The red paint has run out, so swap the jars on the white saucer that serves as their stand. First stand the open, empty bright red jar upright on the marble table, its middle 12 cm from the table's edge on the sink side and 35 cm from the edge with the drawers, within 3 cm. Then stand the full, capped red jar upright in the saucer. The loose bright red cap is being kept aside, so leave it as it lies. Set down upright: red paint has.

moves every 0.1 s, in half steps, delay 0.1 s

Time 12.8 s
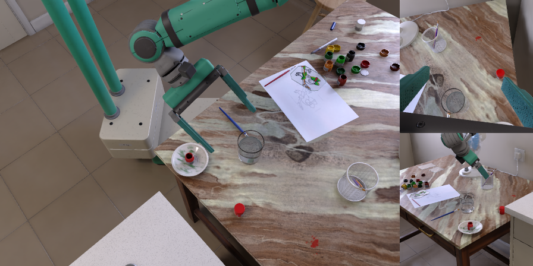C558 R507669355560572466426534442128e553584401

hold
R493506500499502502500
R483514500499508502500
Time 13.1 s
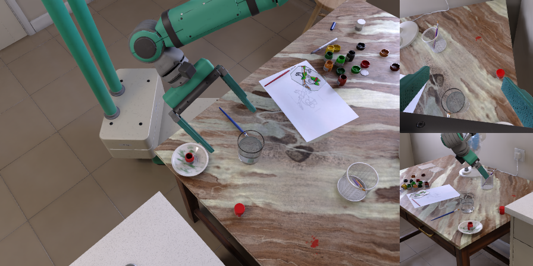C558 R507669355560573465426533442128e553585401

R469524495498516503500
R455534490497522508490
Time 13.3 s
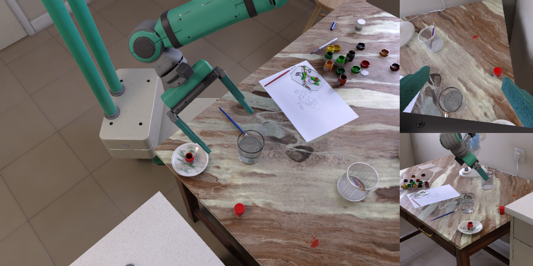C558 R503673354555573460421532448128e552586400

R450540487495528511500
R450540487493534510483
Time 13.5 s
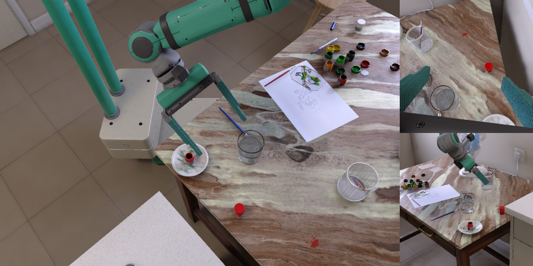C558 R497677353548574453414527456109e552589400

R453540491495536511500
R455538495494534513492e520518509
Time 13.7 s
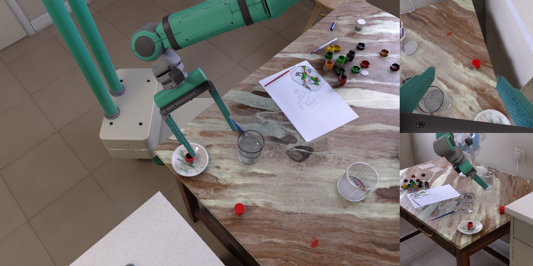C558 R492682352538575446408523467101e554592400

R461538500494534513500
R462538505495536511492
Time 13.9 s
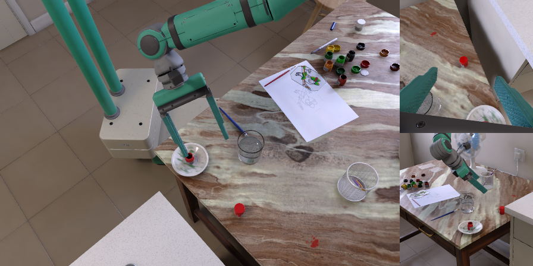C558 R489685352531575441405520476101e556594401

R466538510495534511500
R466540513494534513491
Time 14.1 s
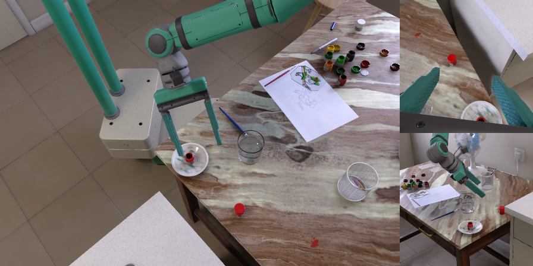C558 R484690353517575436401515491084e559597403

R472540519494534513500
R475540524494536513490
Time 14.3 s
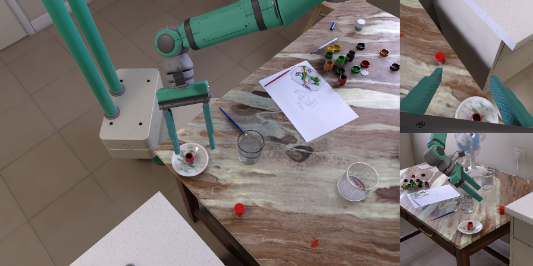C558 R481694356505573432401510503074e564601406

R478540531494536513500
R482542536495534511488
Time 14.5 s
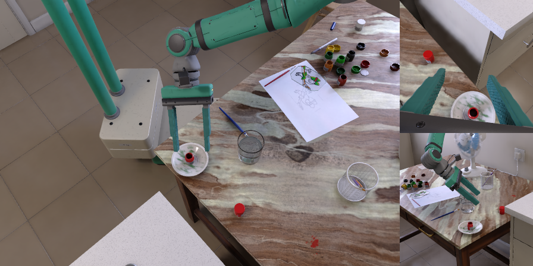C558 R479699359493572431401506516063e570605410

R486544544495534511500e554536555
R493548551494534513490e559540566
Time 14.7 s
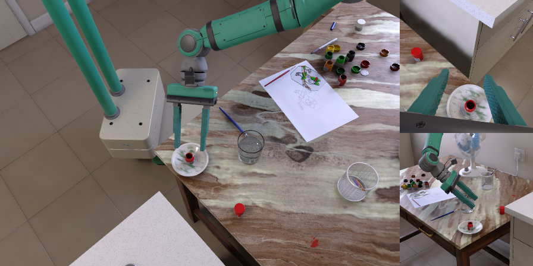C558 R478703362485570431403504525062e575609416

R497552559495528511500e553552567
R502556563497518505500
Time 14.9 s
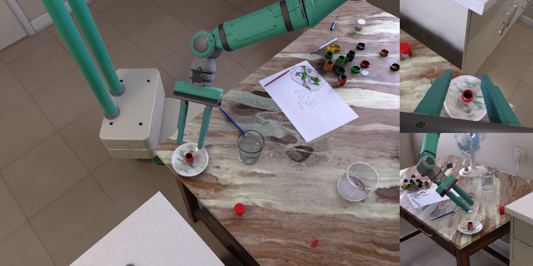C558 R477710371473568432407500537052e581614423

R505556552499510502500
R504554532
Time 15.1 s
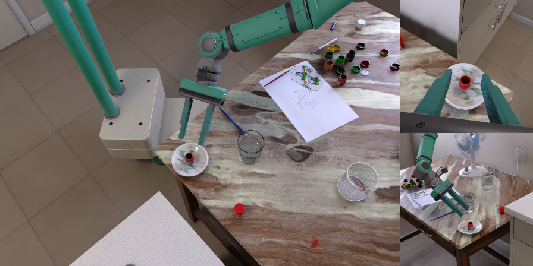C558 R478716376471567432408500540052e584621427

R502542511
R500528497
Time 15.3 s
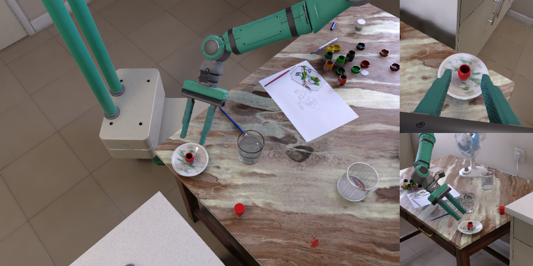C558 R478720376471567432408500540052e584626429

R497514493
hold
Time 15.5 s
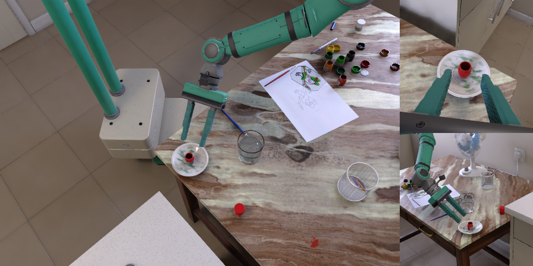C558 R478721376471567432408500540052e584628428

R501500498
hold
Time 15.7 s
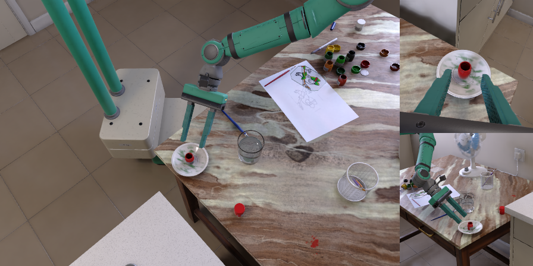C558 R478721376471568432408500540052e584627428

hold
R499504494
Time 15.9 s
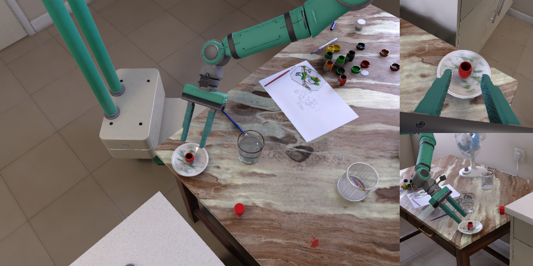C558 R478721375471568432408500540052e584627428

R495508487
R491516474
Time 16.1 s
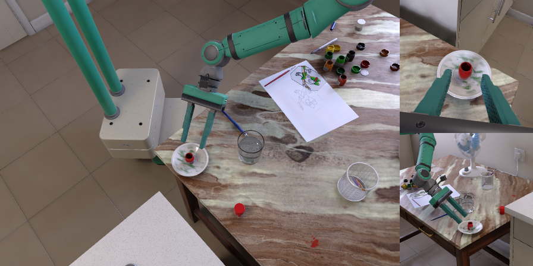C558 R477722374471568432408500540052e583628427

R488526465
R487530464
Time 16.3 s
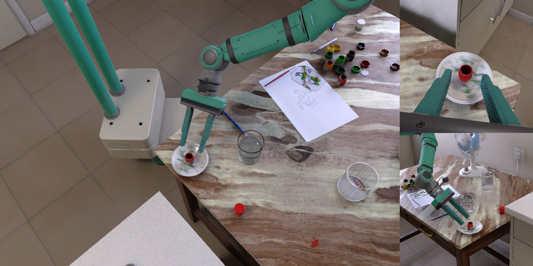C558 R476725370471568432408500540052e581630425

R489526468
R492520477
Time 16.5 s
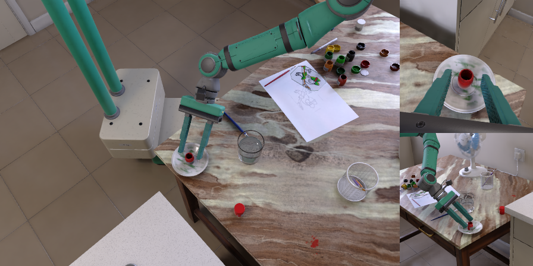C558 R474729366471568432408500540052e579632423

R495514487
R497506493
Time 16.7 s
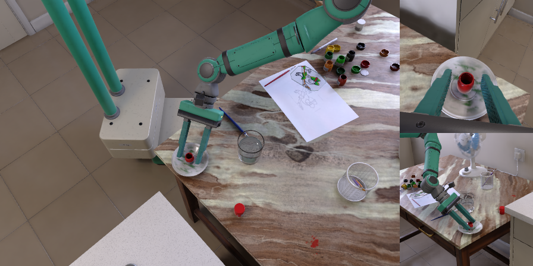C558 R474730365471568432408500540052e578633422

hold
R501500498
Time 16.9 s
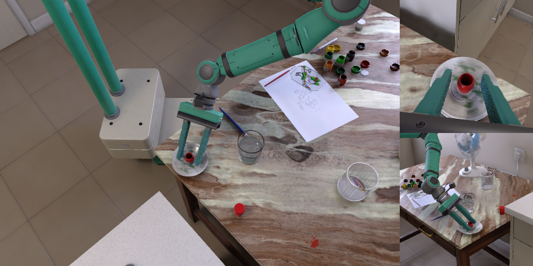C558 R474730365471568432408500540052e578633422

R500500500500500500471
R500500500
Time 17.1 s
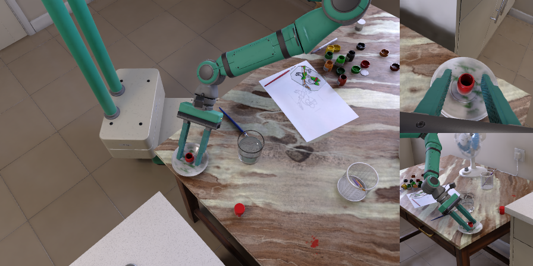C558 R474730365471568432408500540035e578633422

hold
hold
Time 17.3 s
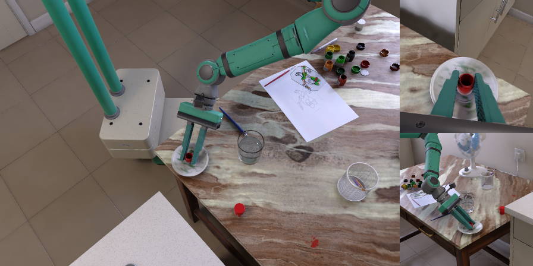C558 R474730365471568432408500540026e578633422

hold
R500500500500500500496
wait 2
R504486498500504500500
R510470493500508500500
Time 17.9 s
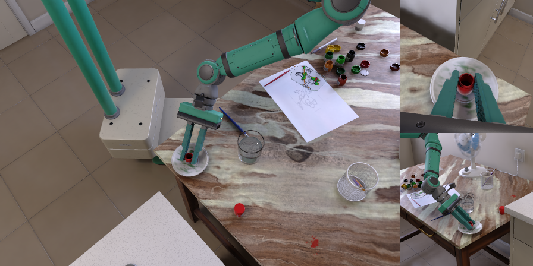C558 R474729365470568433409500541026e578632422

R531460480500516500500
R551458465500522500500
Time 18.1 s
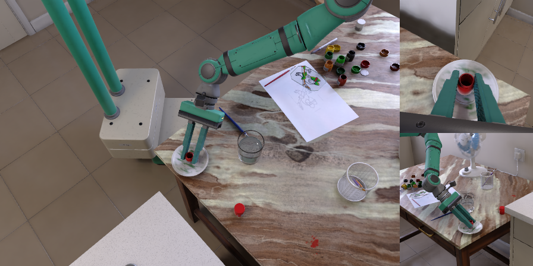C558 R475726364468568434410500544026e581624423

R571466452500526503500
R580478446502528501500
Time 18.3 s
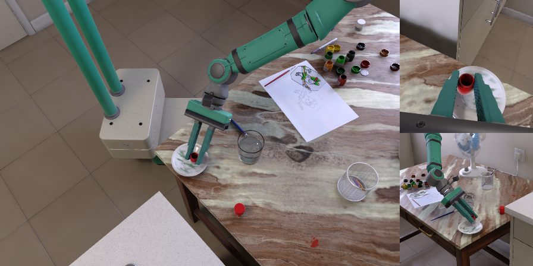C558 R482721359462567437414500551026e584613427

R585486445500530500500
R582492446500530500500
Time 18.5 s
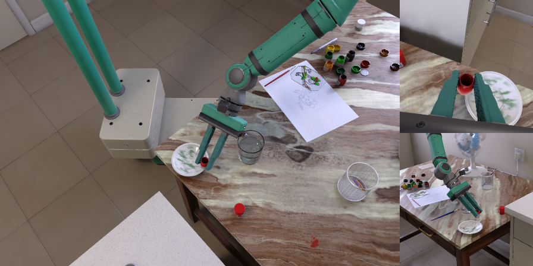C558 R493719351454568442422500562026e586606431

R585500445500528500500
R582504446500528500500
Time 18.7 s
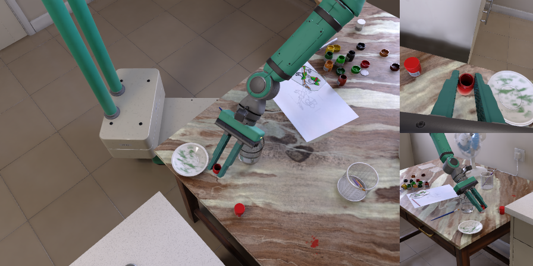C558 R502719345448568448429500571026e588605433

R579508451500526500500
R571512455500522500500
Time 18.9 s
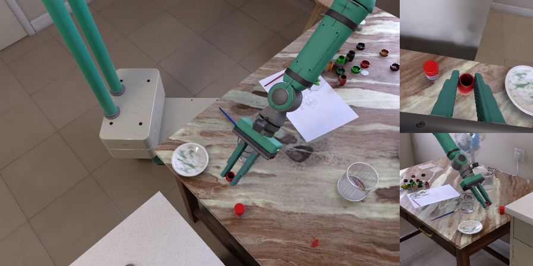C558 R511720339443568453437500577026e588607434

R557518464500518500500
R541520473500514500500
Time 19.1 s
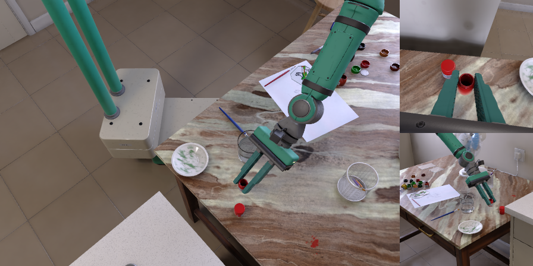C558 R516721336440567457441500581026e588611434

R523522485498510499500
R510518493498508499500
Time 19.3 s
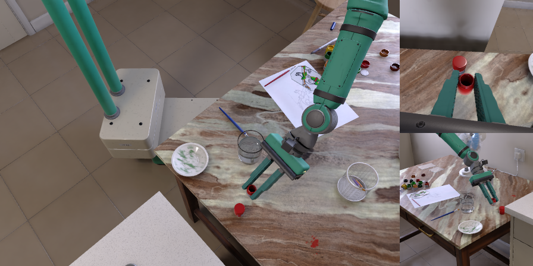C558 R521724333438567460446500584026e588614433

R502510497
hold
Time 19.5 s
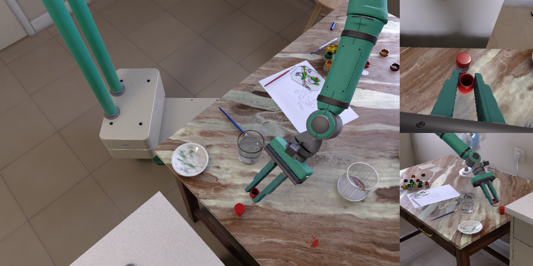C558 R521725333437567461447500585026e588616432

hold
R499500502
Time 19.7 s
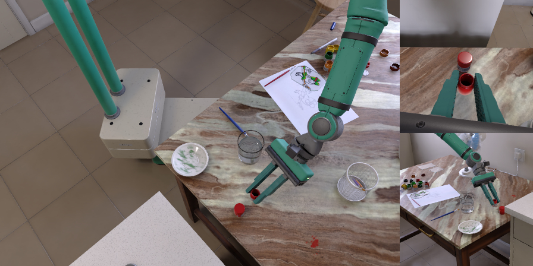C558 R521725333437567461447500585026e588616433

hold
hold
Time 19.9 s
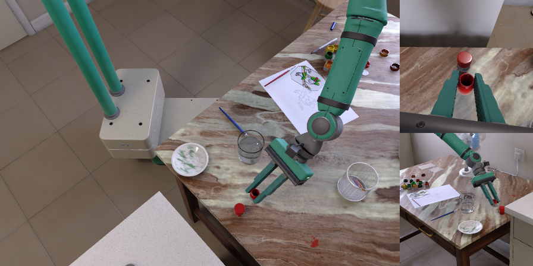C558 R521725333438567461447500585026e587616433

hold
R500500497
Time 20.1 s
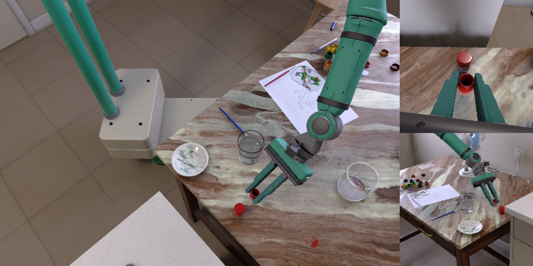C558 R521725333438567461447500585026e587616433

hold
hold
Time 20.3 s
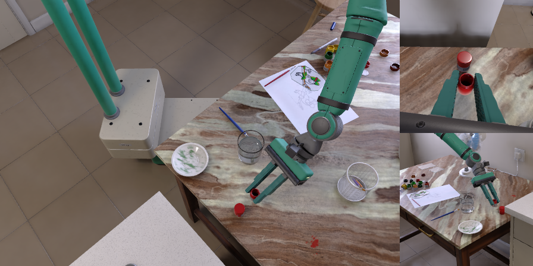C558 R521725333437567461447500585026e587616432

hold
R500508500502500501500
